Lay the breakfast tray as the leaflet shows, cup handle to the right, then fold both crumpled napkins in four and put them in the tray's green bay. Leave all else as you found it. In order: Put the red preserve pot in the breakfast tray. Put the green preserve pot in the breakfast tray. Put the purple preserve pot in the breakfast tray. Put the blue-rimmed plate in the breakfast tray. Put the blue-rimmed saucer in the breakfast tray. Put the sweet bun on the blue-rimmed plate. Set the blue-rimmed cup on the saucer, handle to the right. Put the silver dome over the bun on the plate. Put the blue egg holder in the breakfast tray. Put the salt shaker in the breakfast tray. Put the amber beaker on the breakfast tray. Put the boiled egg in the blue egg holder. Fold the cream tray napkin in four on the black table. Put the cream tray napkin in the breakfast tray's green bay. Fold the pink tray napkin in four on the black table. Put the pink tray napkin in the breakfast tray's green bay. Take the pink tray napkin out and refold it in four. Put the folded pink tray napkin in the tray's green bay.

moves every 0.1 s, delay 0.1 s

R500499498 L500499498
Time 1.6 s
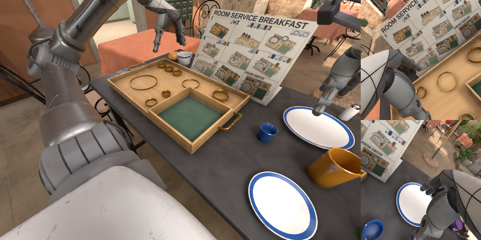C546 R581551315500600500575500566104t509490633i525612635m507613635r489613631e621517236 L488546388500600500425500434104t509510633i525388635m507387635r489387631e402549351 E549546

E492499
E470498
R500499499 E438496
E404494
E375492
E355491
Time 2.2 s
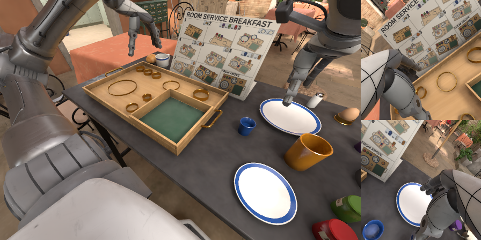C545 R557552333500600500556500583104t509490633i525612635m507613635r489613631e615517267 L448547380500600500444500417104t509510633i525388635m507387635r489387631e374549322 E534545

E347490
E351491
E367492
E393493
E429495
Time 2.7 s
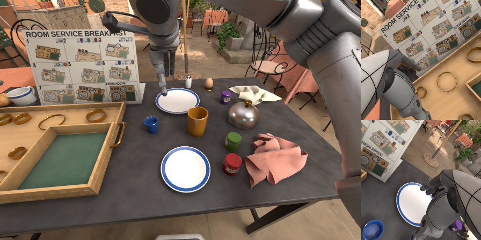C542 R469553345500600500484500599104t509490633i525612635m507613635r489613631e557518337 L358548305500600500516500401104t509510633i525388635m507387635r489387631e343550212 E491542

hold
hold
hold
hold
hold
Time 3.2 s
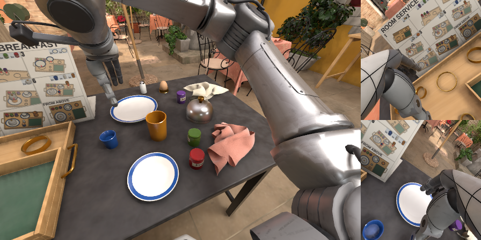C541 R448553338500600500466500594104t509490633i525612635m507613635r489613631e536518346 L346548278500600500534500406104t509510633i525388635m507387635r489387631e349551184 E480541

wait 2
R501498499 L501497499
R501495499e499497500 L501494499e500495500
R501490499e499492500 L501489499e500490500
R502485499e499486501 L502485499e500485500
R502481499e499482501 L502481499e500481500
R502477499e499479500 L501477499e500477500
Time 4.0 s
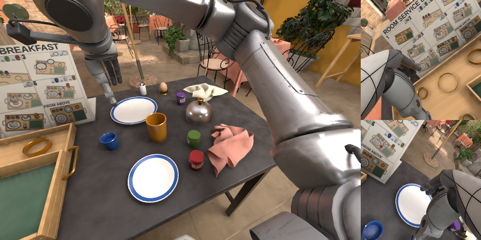C541 R448553337500600500466500594104t509490633i525612635m507613635r489613631e536517346 L346548278500600500534500406104t509510633i525388635m507387635r489387631e349550184 E480541

R501474500e499477499 L501473500e500474501
R501472500e499476499 L501472500e500473501
R501474499e499477500 L502473499e500474501
R502475499e499478500 L502475499e500476500
R502478499e499479500 L502477499e500478500
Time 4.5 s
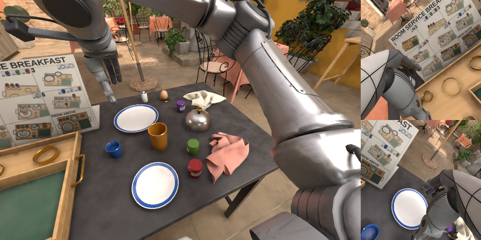C541 R448551337500600500466500594104t509490633i525612635m507613635r489613631e536516346 L346546278500600500534500406104t509510633i525388635m507387635r489387631e349548184 E480541

R501478500e499479500 L501477499e500478500
R501479500e499480500 L501478499e500479500
R501479499e499481500 L501479499e500479500
R502480499e499482500 L502480499e500480500
R502479499e499481500 L502479500e500479500
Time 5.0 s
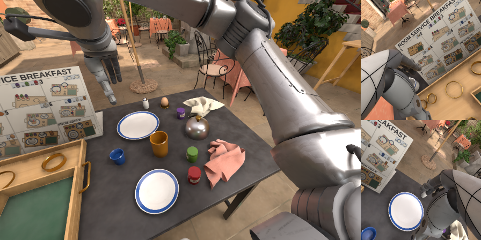C541 R448551337500600500466500594104t509490633i525612635m507613635r489613631e536517346 L346546278500600500534500406104t509510633i525388635m507387635r489387631e349549184 E480541

R502479499e499481501 L502479500e500479500
R501477499e499479501 L501477499e500478500
R501476499e499478500 L501475499e500476500
R501479499e499480500 L502478499e500478500
R502481500e499482501 L502480499e500480500
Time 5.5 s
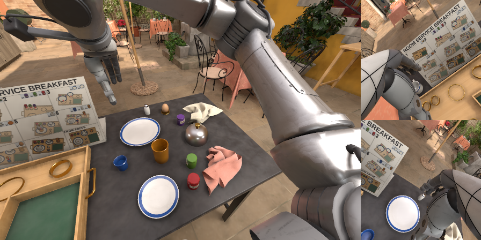C541 R448551337500600500466500594104t509490633i525612635m507613635r489613631e536517346 L346546278500600500534500406104t509510633i525388635m507387635r489387631e349549184 E480541

R502478500e499480501 L502478499e500478500
R502476499e499478500 L501476499e500476500
R502476499e499478500 L502476499e500476500
R501476499e499478500 L502476499e500476501
R501478499e499479500 L502477499e500477500
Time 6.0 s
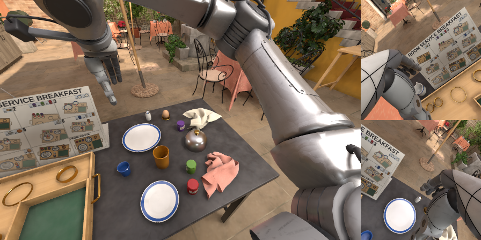C541 R448551337500600500466500594104t509490633i525612635m507613635r489613631e536517346 L346546278500600500534500406104t509510633i525388635m507387635r489387631e349549184 E480541

R501479499e499480500 L501478499e500478500
R502479499e499481500 L501479499e500479500
R502479500e499482501 L502479499e500480501
R502479499e499481501 L502479499e500479500
R502480499e499480501 L502479500e500479500
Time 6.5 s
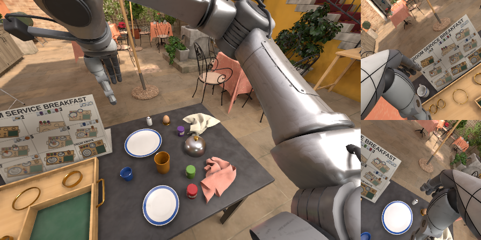C541 R448551337500600500466500594104t509490633i525612635m507613635r489613631e536518346 L346546278500600500534500406104t509510633i525388635m507387635r489387631e349550184 E480541

R501483499e499481501 L502482499e500481499
R501488499e499487501 L502487499e500487499
R501492499 L501493499
hold
R502498500
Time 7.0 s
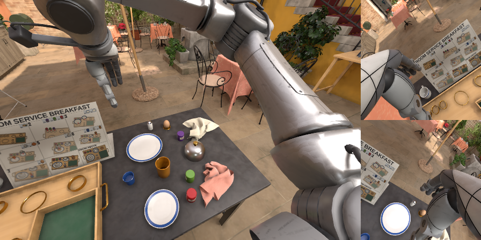C541 R448553337500600500466500594104t509490633i525612635m507613635r489613631e536518346 L346548278500600500534500406104t509510633i525388635m507387635r489387631e349551184 E480541

hold
hold
hold
L502498499
Lr500505501
Lr499529498
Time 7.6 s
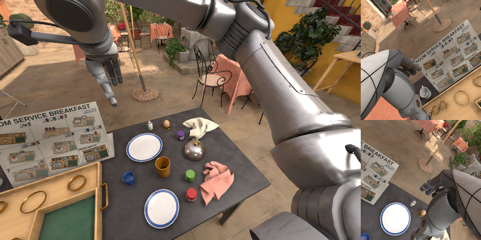C541 R448553337500600500466500594104t509490633i525612635m507613635r489613631e536518346 L346547278500600500534500406104t509510633i525388635m507387635r489388631e349550184 E480541

Li501500500r499563474
Lr501562447
Lr504535447
Lr503509468
Lr499501488
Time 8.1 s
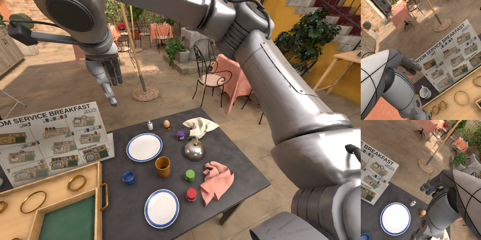C541 R448553337500600500466500594104t509490633i525612635m507613635r489613631e536518346 L346547278500600500534500406104t509510633i526388635m507387635r489456579e349550184 E480541

Lr500501495
hold
Lr500500498e498505505
Le496511511
Lt500497501i500501501m500501500e496511512
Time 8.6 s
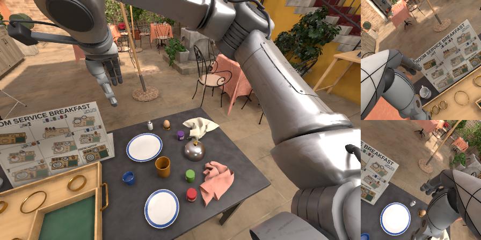C541 R448553337500600500466500594104t509490633i525612635m507613635r489613631e536518346 L346548278500600500534500406104t509510633i526388635m507387635r489457572e348553186 E480541

R504500501 L504501502t501494501i500505501m500504500
R508501503e507497500 L508505506500501500500t501491501i500508501m500508500e499503505
R515502506500501500500e516493499 L513511511t502490500i500509500m500510500
R520503510e521495500 L518517517500502500500t502491499m500511500
R526505514500502501500 L523523523500503500500t501491500m500511500
